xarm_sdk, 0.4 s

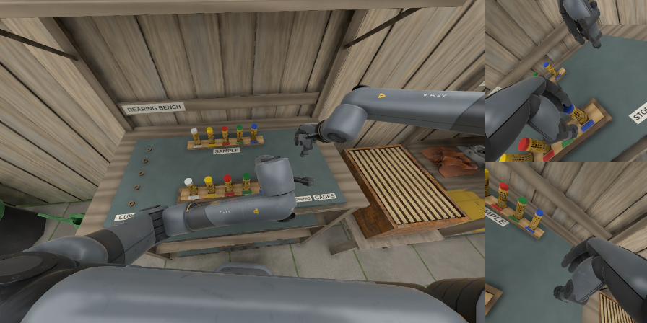R 539 -193 171, 0 1 -100, 100 9 0, 38, tips 17 19 124, 26 74 125, 6 74 125, -13 40 66. L 423 -66 134, 1 -1 -100, -100 -7 -1, 36, tips 17 -20 123, 26 -73 124, 6 -72 124, -13 -40 66. Base. Head 3 53. Camera 123 4 621, 60 3 -80, 5 -100 0
right.set_servo_cartesian([539.4, -192.6, 171.0, -180.0, -0.4, 95.2])
right.set_gripper_position(339)
right.move_thumb(17.1, 19.3, 123.8)
right.move_index(26.0, 73.8, 124.9)
right.move_middle(5.6, 74.3, 124.6)
right.move_ring(-13.1, 40.2, 66.4)
left.set_servo_cartesian([422.7, -66.2, 133.6, -179.3, -0.6, -86.1])
left.set_gripper_position(322)
left.move_thumb(17.0, -19.8, 123.2)
left.move_index(25.9, -73.0, 124.3)
left.move_middle(5.6, -72.1, 123.5)
left.move_ring(-13.1, -40.1, 66.2)
base.move(0.0, 0.0, 0.0)
head.move(3.1, 53.0)

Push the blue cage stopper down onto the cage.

right.set_servo_cartesian([540.0, -192.6, 170.4, -179.9, -0.4, 95.2])
right.move_thumb(17.2, 19.3, 123.9)
right.move_index(26.1, 73.7, 124.8)
right.move_middle(5.6, 74.6, 124.9)
right.move_ring(-13.3, 39.9, 66.1)
left.set_servo_cartesian([422.5, -65.9, 117.4, -179.9, -0.2, -86.9])
left.set_gripper_position(339)
left.move_thumb(17.1, -19.5, 123.3)
left.move_index(26.2, -73.9, 124.7)
left.move_middle(5.6, -75.0, 125.3)
left.move_ring(-13.2, -40.0, 66.4)
head.move(3.3, 53.0)
